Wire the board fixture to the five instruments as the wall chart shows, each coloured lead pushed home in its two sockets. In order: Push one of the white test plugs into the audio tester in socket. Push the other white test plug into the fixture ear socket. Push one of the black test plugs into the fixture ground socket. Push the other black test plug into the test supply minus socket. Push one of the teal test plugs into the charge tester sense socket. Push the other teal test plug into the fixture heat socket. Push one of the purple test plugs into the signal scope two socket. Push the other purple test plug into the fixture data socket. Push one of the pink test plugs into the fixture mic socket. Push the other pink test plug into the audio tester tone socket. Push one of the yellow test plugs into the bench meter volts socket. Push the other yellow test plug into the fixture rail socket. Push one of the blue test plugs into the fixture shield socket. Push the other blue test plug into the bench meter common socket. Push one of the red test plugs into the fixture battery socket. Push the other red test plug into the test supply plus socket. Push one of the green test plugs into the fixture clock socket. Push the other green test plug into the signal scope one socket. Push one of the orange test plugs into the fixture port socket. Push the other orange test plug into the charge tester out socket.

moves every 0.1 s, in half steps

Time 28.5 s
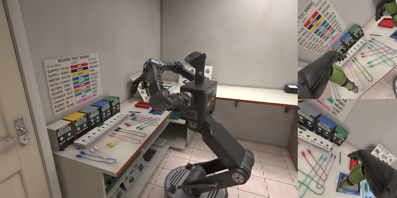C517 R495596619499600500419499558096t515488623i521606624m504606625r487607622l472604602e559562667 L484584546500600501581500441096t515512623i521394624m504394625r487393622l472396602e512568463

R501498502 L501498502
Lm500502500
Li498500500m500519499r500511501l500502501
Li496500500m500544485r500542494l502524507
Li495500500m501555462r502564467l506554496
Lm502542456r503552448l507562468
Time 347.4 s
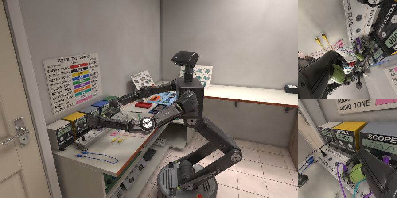C517 R406647554496570429400502508013t515527624i515567625m507543568r490542560l478540555e491608636 L423621543502482598475405483012t515472624i515435625m506456574r490460566l478461560e493615494

Rt500501500m499500505r500498504
R502494503r500499504l500500502 L503498500t500498500i500501500
R503476510m500500502r500500502 L504498485t500494499i500505499m500500499r500500499l501500499
R505452516r500500502 L505498469t500499500i500501500m500500499r500500501l501500500
R506422518 L508500460m499500500
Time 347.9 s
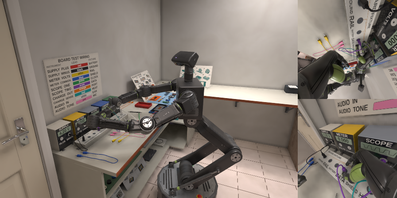C517 R406642555496570429400502508012t515528624i515566626m506543573r490540565l478539559e490606639 L423621539502482598475405483007t515469624i515437625m506456574r490460565l479461559e493614493

R508404514 L509502459497498502500m500500501r500500501
R508408507497498502500 L509500469486496508500
R510424500495500506500e498466514 L510500483472494513500e521494465
R509432496492500509500e497468510 L510498493463492514500
R508432494491500512500 L512498496460490517500
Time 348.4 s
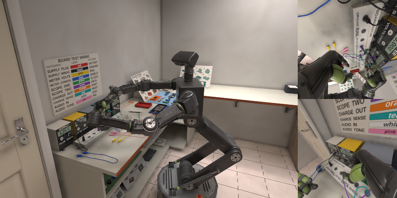C517 R407620556493567426400498508012t515528624i515566626m507543574r490540566l478539559e489595644 L424622532498499600484401499010t515471624i515436625m506456575r490460566l479461560e497612485

R508434491493502510500 L513498501460490517500
R508432487492502509500 L511498505460490517500
R508432484490500510500 L510500507460492520500
R510432483491500512500 L513500511460492520500
R510430480491500512500 L513500515460492517500
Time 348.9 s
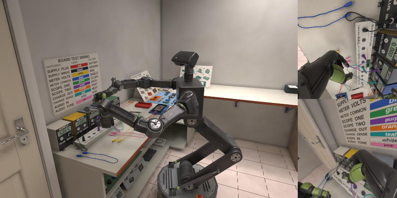C517 R408601552486560421401489510012t515528624i515566626m507543574r490540566l478539559e489589645 L426624532486535593501407536010t515471624i515436625m506456575r490460566l479461560e503611477

R509432479490500510500e501474484 L513502515460492517500
R509432479490502510500 L513504518460492517500
R509432479491502512500 L514502519461492518500
R509430476491502512500 L514502522461494518500e492486506
R508432474489502513500 L515506524459494518500e488488511
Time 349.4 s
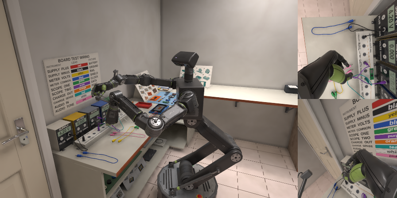C517 R410582545479551417403480512012t515528624i515566626m507543574r490540566l478539559e490582641 L429627536472563573512427568010t515471624i515436625m506456575r490460566l479461560e503608476

R508434474489500513500 L515504527460494520500e485488513
R509440476489500513500e506468478 L513506525464494519500
R508452484493502510500e508468487 L509504518472496513500
R507470490495502506500e505478489 L507502512482498509500
R503486498 L505500506491498504500
